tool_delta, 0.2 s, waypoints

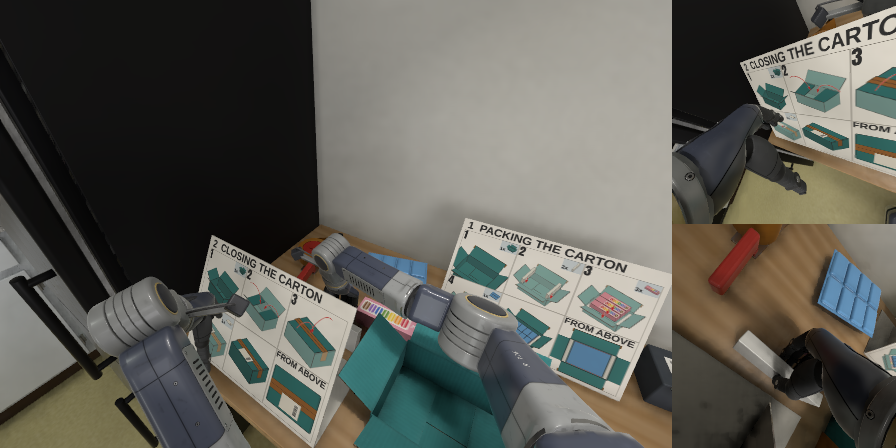R -14 625 501, -20 91 -37, 43 42 80, 18, tips 16 31 124, 21 65 125, 4 63 125, -12 61 122, -28 62 110. L -234 474 330, 0 100 0, 20 0 -98, 96, tips 15 12 123, 21 -106 124, 4 -106 125, -13 -107 122, -28 -104 102. Base. Head -11 33. Camera 683, 0 55 84, 100 0 0

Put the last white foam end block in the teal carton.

R500500500500500500485t500511497i499494498m500496499r500498499l500500500 L500500500 B500500500
